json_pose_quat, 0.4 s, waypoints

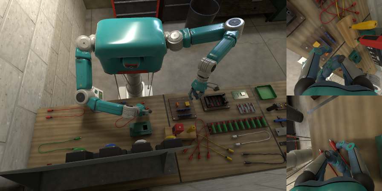R 373 73 883, -33 49 -80, 45 -67 -59, 0, tips 0 22 80, 15 0 123, 0 -7 99, -15 0 123. L 385 361 1064, 44 -9 -89, 89 16 42, 0, tips 0 -22 80, 15 0 123, 0 8 98, -15 0 123. Base. Camera 715 26 1860, -42 4 -91, 7 100 1
{"right": {"position": [0.373, 0.073, 0.883], "rotation": [0.299, -0.909, -0.276, 0.093], "gripper": 0.000, "thumb": [0.000, 0.022, 0.080], "index": [0.015, 0.000, 0.123], "middle": [0.000, -0.007, 0.099], "ring": [-0.015, 0.000, 0.123]}, "left": {"position": [0.385, 0.361, 1.064], "rotation": [0.202, 0.639, 0.734, 0.112], "gripper": 0.000, "thumb": [0.000, -0.022, 0.080], "index": [0.015, 0.000, 0.123], "middle": [0.000, 0.008, 0.098], "ring": [-0.015, 0.000, 0.123]}, "base": [0.000, 0.000, 0.000]}

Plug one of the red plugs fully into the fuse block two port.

{"right": {"position": [0.372, 0.079, 0.876], "rotation": [0.299, -0.908, -0.277, 0.093], "thumb": [0.000, 0.024, 0.085], "middle": [0.000, -0.017, 0.087]}, "left": {"thumb": [0.000, -0.023, 0.085], "middle": [0.000, 0.016, 0.087]}}
